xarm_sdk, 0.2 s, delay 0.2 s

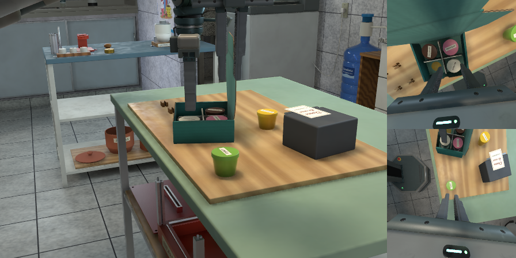R 615 -215 226, 4 19 -98, 99 -16 0, 16. L 598 63 99, 0 0 -100, -23 -97 0, 57. Base. Camera 403 -947 377, 18 93 -32, 98 -20 -2
right.set_servo_cartesian([615.1, -215.1, 225.7, 179.7, -11.1, 80.9])
right.set_gripper_position(104)
left.set_servo_cartesian([598.2, 62.9, 98.6, -179.8, 0.2, -13.4])
left.set_gripper_position(378)
base.move(0.0, 0.0, 0.0)

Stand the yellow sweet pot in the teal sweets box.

right.set_servo_cartesian([615.4, -214.5, 225.7, 179.7, -11.1, 80.9])
left.set_servo_cartesian([646.3, 152.9, 109.8, -179.8, 0.3, -36.4])
left.set_gripper_position(411)
